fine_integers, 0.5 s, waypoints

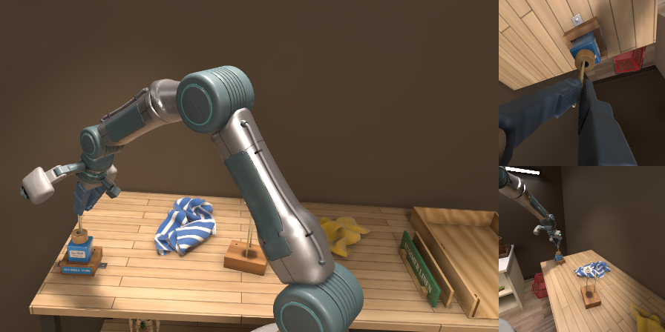R 458 552 193, 25 34 -91, -75 66 5, 3. Base. Camera -590 187 853, 90 -6 -44, -2 -100 8
45773,55197,19289,-11224,25093,3077,313,0,0,0

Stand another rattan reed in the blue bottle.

45729,55158,19239,-11242,25109,3062,1313,6,-7,0
